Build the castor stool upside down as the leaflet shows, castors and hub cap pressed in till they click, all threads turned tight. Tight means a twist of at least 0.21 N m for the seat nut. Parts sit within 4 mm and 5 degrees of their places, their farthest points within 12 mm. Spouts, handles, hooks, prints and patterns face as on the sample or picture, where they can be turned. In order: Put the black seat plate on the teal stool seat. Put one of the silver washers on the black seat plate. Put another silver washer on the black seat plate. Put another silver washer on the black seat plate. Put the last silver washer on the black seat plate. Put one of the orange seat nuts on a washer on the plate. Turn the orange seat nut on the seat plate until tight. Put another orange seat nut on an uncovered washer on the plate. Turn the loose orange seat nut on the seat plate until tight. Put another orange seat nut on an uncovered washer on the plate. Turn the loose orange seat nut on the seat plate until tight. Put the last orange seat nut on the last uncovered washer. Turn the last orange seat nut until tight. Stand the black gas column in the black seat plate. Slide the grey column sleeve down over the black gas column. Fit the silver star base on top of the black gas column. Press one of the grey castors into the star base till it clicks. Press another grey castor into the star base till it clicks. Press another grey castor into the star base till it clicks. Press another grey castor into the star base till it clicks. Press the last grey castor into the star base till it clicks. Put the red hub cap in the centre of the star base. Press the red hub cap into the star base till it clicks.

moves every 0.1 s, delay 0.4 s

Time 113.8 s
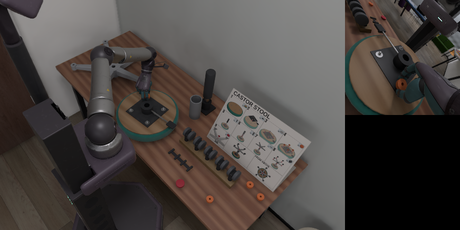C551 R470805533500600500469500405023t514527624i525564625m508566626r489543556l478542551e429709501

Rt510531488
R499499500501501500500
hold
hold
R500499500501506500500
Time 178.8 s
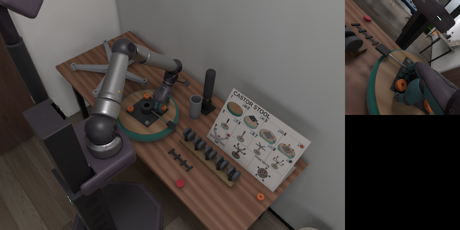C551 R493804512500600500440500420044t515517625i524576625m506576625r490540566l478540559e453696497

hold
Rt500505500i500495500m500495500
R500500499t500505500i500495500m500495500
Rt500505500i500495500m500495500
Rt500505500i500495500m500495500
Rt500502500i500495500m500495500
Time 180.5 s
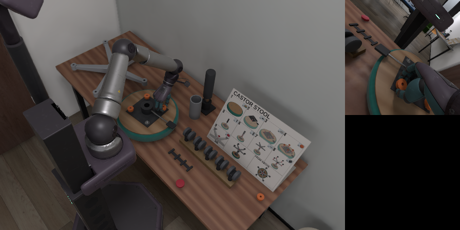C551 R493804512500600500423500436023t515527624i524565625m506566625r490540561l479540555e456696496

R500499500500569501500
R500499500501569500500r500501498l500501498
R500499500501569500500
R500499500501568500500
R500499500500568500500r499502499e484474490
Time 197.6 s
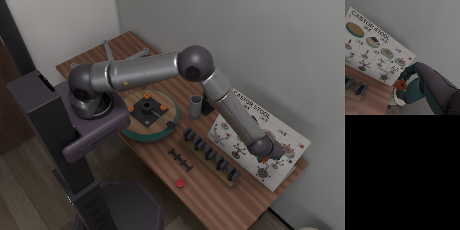C551 R590750405501600499573500568024t515525624i523564625m506565625r490543556l478542551e518630402

R435509547500449501500e503499524
R435509547500447501500e503500530
R435510547500445501500t499518495i499494498e503502536
R435510546500444501500e502503543
R435511546500443501500e500503552
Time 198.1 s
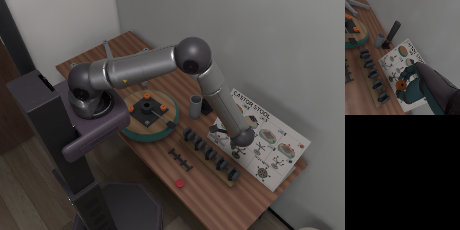C551 R563753425501600500514500599024t515525624i523564625m506565625r490543556l478542551e517626407

R435512546500443501500e495504568
R436512546500443500500e487506585
R436513546500444500500e477508596
R437514546500445500500e465511601
R437516545499447500500e453514600
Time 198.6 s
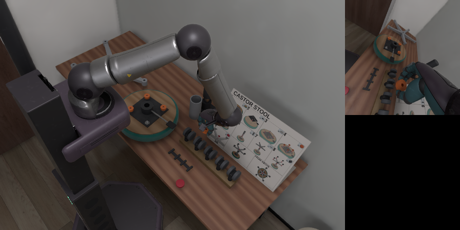C551 R533758446500600500431500573024t514525624i523564625m506565625r490543556l478542551e517627426

R437518544499449500500e442518596
R438520544500451500500e432522589
R439523544500453500500e427525578
R440527543500455500500e422530568
R443532541500457500500t501517496m500487494e420536558
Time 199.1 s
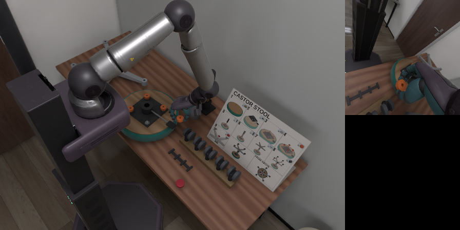C551 R508764464500600500400500508024t514525624i523564625m506565625r490543556l478542551e501631467

R449538536500461500500e425541546
R457542530500465500500e430546535
R470541520500472500500e445544523
R482537511500478500500e461541514
R492529505500487500500
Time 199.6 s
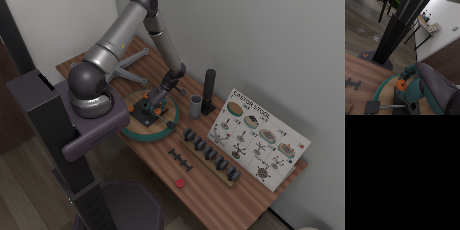C551 R480778483500600500421500439024t514525624i523564625m506564625r490543556l478542551e468645495

R497522501
R499512499501498500500
hold
hold
hold
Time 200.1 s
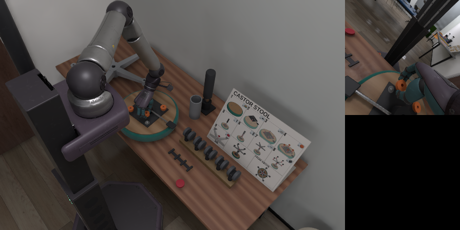C551 R472792489500600499442499418024t514525624i523563625m506564625r490543556l478542551e453661502

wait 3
R501500498
hold
hold
R501499499
Rt502518495i500495499
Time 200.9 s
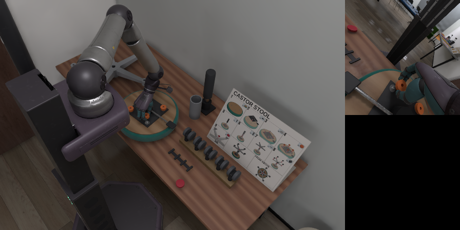C551 R472794489500600500443500418024t514525624i523563625m506564625r490543556l478542551e453662501

hold
hold
R500506499
R500512498
R500516498
R500516498
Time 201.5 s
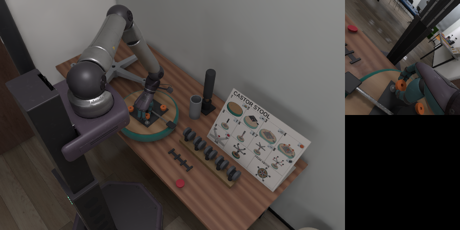C551 R472794489500600500443500418024t515525624i524564625m506564625r490543556l478542551e453662501

R500512499
R500509498
R500505499
hold
hold
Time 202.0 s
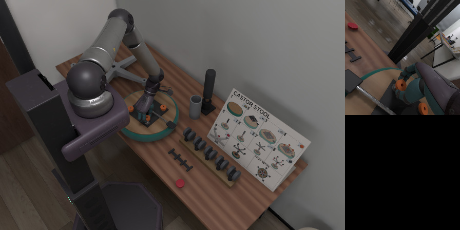C551 R472800489500600500443500418024t515525624i524564625m506564625r490543556l478542551e454668501

hold
R500502499
R500505499500501500500
R500504499500507500500
R500502499500515500500
R500500499500527500500
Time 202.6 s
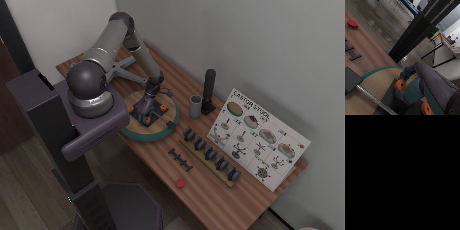C551 R472802489500600500443500418024t515525624i524564625m506564625r490543556l478542551e454669501

R500500499500535500500
R500499499500534500500
R500499499501528500500e528494491
R500499499501517500500
hold
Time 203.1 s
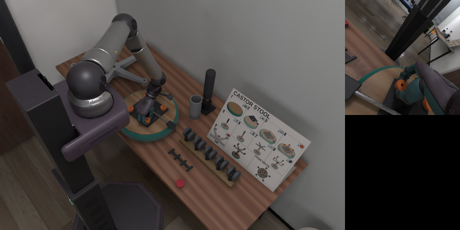C551 R472803489500600500427500431024t515525624i524563625m506564625r490543556l478542551e461670499

R500499499500503500500
hold
hold
hold
Rt501509498i499498499m500494497
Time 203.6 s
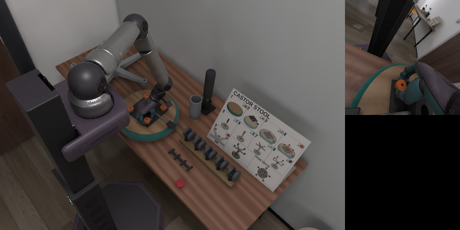C551 R472803489500600500410500457024t514525624i524563625m506565625r490543556l478542551e468668497

Rt500499500i500499500m500499500
Rt500498500i500502500m500502500
Rt500496500i500504500m500504500
Rt500491500i500512500m500511500r500499502l500499501
Rt501493500i500511500m500510500r500500504l501497503
Rt501497500m500507500r500499505l501498505
Rm500502500r500499503
R498498498r500497504l500500502
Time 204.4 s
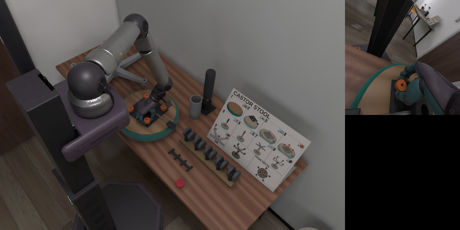C551 R472803489500600500410500457039t514518624i524572625m507573625r490543557l478541551e468668497

R495496497r500498503l500500502
R493495493r500499504
R494496485r500500502
R493498480r500500502l501500502
R488499478t500502500
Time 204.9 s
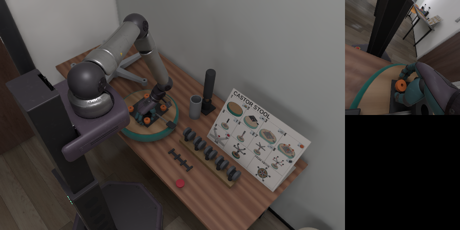C551 R472802489500600500410500457045t515517624i524577625m507577625r490540563l478539556e468668497

R481500484
R475500494t501507500l500500501
R476500506t499508499l500500501
R481500516t496509499
R491499523t492506499
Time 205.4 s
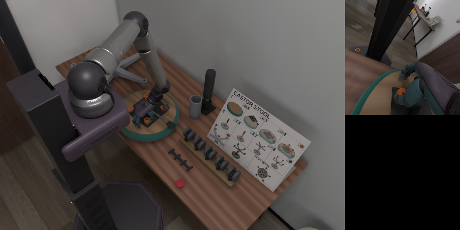C551 R467802482500600500409500457050t517512625i524577625m507577625r490540566l479539559e468665497

R502500526t491500500
R513500521t492495500
R521501512t494492501
R524500500t497490501
R523500489t501490501e517503494
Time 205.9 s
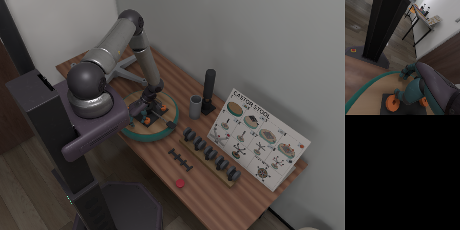C551 R461801487500600500409500458035t516527623i524577625m507577625r490540566l479539559e463665499

R515500481t503493501
R506500476t506496501
R494499476t506499501
R484499482t505502500
R478499491t504504500
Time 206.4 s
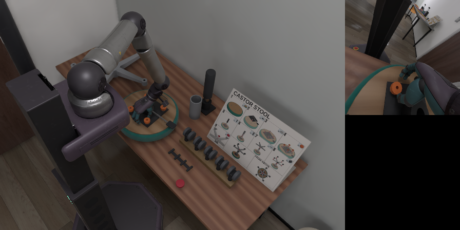C551 R470802487500600500410500457048t510514624i524577625m507577625r490540566l479539559e467667498

R476500501t502507500
R479500511t499509500
R485500520t495510499
R496500525t491507499
R508500525t488501500
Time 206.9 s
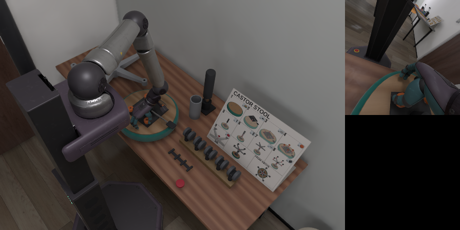C551 R464802482500600500409500458050t523512625i524577625m507577625r490540566l479539559e467665498

R519500518t490495500
R525500507t493491501
R525500495t497489501
R520500485t501489501
R511500478t505491501
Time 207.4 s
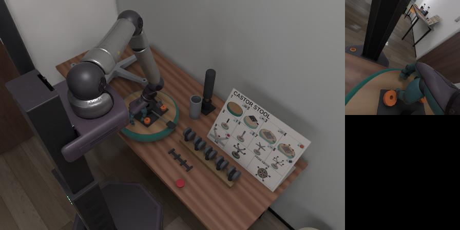C551 R463802490500600500410500457034t513528623i524577625m507577625r490540566l479539559e463666499

R500500475t507495501
R490500478t508499501
R481500484t508504501e498497501
R477500495t506507501e495497502
R476500506t503510500
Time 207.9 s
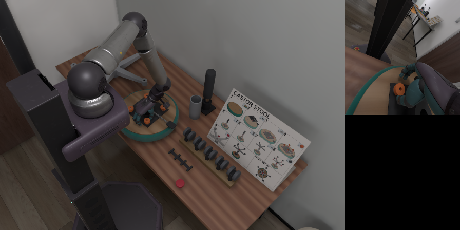C551 R470802484500600500410500457052t510509624i524577625m507577625r490540566l479539559e468667497

R482500516t498512500
R490500523t493511499
R501500526t490509499
R513500523t488500500
R522501513t488494501
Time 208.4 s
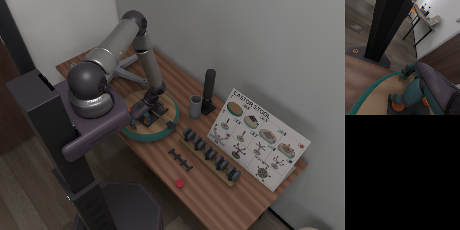C551 R463802483500600499409500458049t528513625i524577625m507577625r490540566l479539559e466665498

R526501502t490489501
R524501490t495486502
R517500480t500486501
R507500475t505489501
R495499475t508495501
